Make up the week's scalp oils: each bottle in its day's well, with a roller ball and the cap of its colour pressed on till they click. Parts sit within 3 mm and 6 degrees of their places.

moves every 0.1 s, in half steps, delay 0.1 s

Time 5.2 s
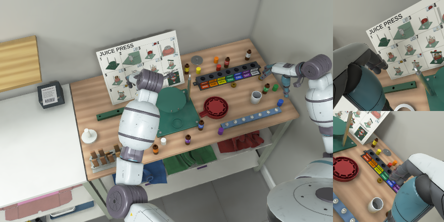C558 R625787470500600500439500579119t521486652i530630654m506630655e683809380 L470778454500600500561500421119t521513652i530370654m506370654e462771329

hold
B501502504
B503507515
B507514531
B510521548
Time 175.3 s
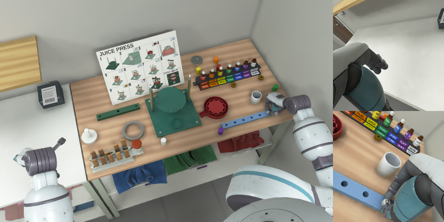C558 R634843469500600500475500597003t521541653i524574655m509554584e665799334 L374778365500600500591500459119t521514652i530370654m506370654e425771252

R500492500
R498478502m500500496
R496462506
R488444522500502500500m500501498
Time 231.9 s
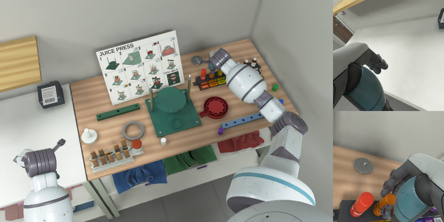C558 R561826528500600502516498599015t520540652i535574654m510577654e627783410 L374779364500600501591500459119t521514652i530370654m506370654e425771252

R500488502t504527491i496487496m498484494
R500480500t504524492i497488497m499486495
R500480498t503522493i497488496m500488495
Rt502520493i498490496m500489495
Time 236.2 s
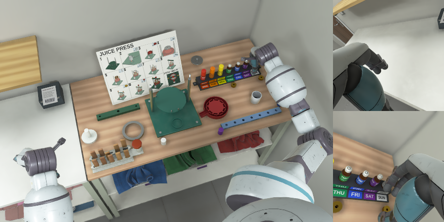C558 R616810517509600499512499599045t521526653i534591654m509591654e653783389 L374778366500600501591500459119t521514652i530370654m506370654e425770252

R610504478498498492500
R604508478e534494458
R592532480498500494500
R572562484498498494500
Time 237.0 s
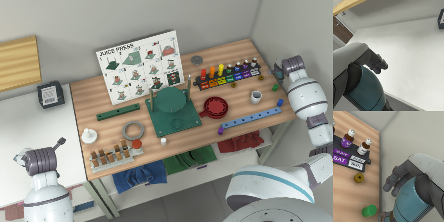C558 R650827510518598498510501600045t521526653i534591654m509591654e660787374 L374778365500600501591500459119t521514652i530370654m506370654e425771252

R500540498502500498500
R500522500
R500508500
hold
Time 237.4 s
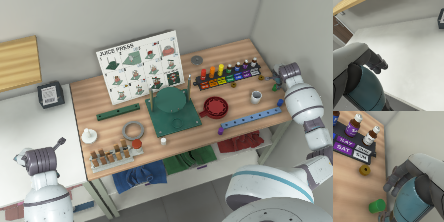C558 R651834510519598498510500600045t521526653i534591654m509591654e659790373 L374778365500600500591500459119t521514652i530370654m506370654e425771252

hold
hold
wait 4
R500516500
R500534500
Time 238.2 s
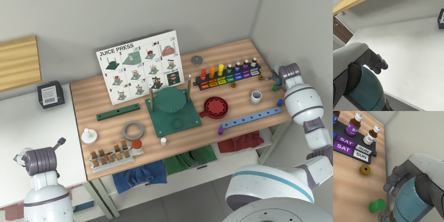C558 R651835510519598499510500600045t521526653i534591654m509591654e659790373 L374778365500600501591500459119t521514652i530370654m506370654e425771252

R500544498
R498540500
R498524500
R500510500
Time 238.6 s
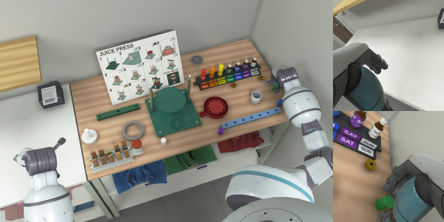C558 R651843510519598498510500600045t521526653i534591654m509591654e658792372 L374778365500600500591500459119t521514652i530370654m506370654e425771252

hold
Rt500502500i500499500m500498500
Rt500505500i500495500m500495500
Rt500508500i500492500m500492500
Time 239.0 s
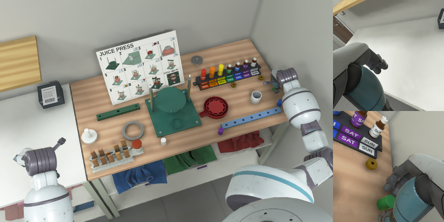C558 R651843510519598499510500600041t521528653i534589654m509589654e657793372 L374778365500600501591500459119t521514652i530370654m506370654e425771252

Rt500510500i500490500m500490500
Rt500510500i500489500m500489500
Rt500508500i500495500m500495500
Rt500501501i500495500m500495500
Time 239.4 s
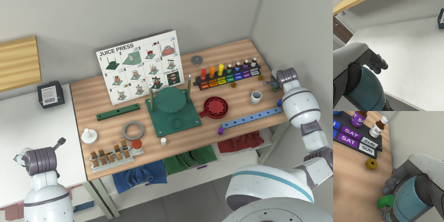C558 R651843510519598499510500600020t521538653i534578655m509578655e657793372 L374778365500600500591500459119t521514652i530370654m506370654e425771252

Rt500501499i499498499m500497498
Rt501510497i499494498m500493497
Rt502520493i498492497m499491496
Rt502522493i499491497m499491496
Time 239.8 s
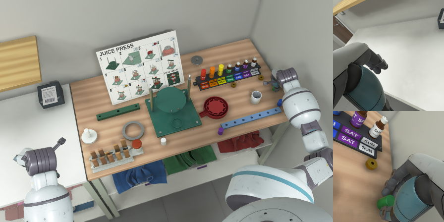C558 R651843510519598499510500600018t522538653i534576654m509577654e657793372 L374778365500600500591500459119t521514652i530370654m506370654e425771252

Rt502522493i499490497m499489496
Rt502520494
hold
Ri498490497
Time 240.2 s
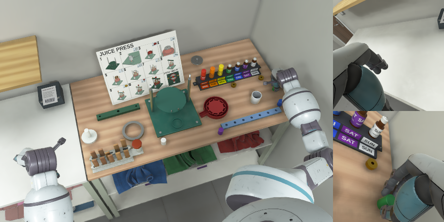C558 R651843510519598499510500600017t522539652i534576654m509576654e657793372 L374778365500600501591500459119t521514652i530370654m506370654e425771252

hold
R500492500e506490502
R500478500
R490454504
R476432510
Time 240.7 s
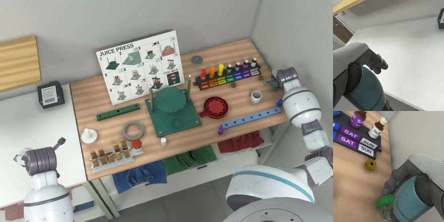C558 R651840510519598499510500600017t522539652i534576654m509576654e659791372 L374778366500600501591500459119t521514652i530370654m506370654e425770252

R454418520498498500500
R434416528
R422424532500498500500
R414432536500498500500
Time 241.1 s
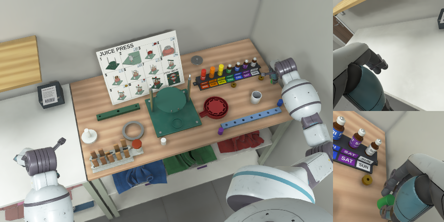C558 R641825514519598498509500600017t522539652i534576654m509576654e657786380 L374778365500600500591500459119t521514652i530370654m506370654e425771252

R410440538t501521493m500490496e476470562
R406446540500498500500e472466568
R404454542500498500500e466468568
R400458542500496500500e460470568
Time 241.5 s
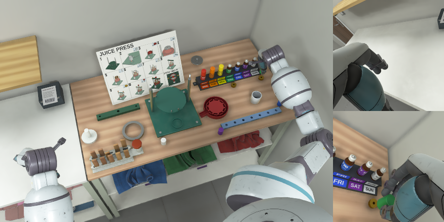C558 R623813521519598499507500600017t522539652i534576654m509576654e651780393 L374779365500600500591500459119t521514652i530370654m506370654e425771252

R398464544e458466568
R398470542e456464566
R402482542500498500500e454466562
R408490540e456468554
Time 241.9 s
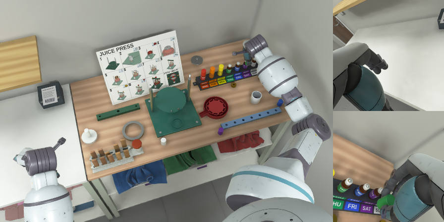C558 R602807530520598499506500600017t522539652i534576654m509576654e642773406 L374779365500600500591500459119t521514652i530370654m506370654e425771252

R424506532e462474544
R444514524e472482530
R466518514
R484516508502498502500
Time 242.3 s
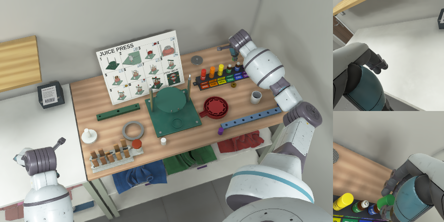C558 R589807535520598499505500600017t522539652i534576654m509576654e637769413 L374779366500600500591500459119t521514652i530370654m506370654e425771252

R492508504
hold
hold
hold
